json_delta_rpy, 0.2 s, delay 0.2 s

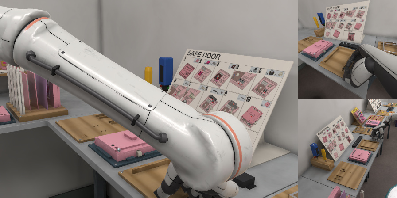R 76 -574 17, 45 43 -78, 69 -73 0, 0, tips 25 54 154, 26 77 157, 9 62 97, -14 58 86, -31 57 78. Base. Camera -509 -517 362, 97 -2 -25, -2 -100 1

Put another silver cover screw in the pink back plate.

{"arm": {"position": {"x": 0.3, "y": 0.2, "z": 5.3}}}
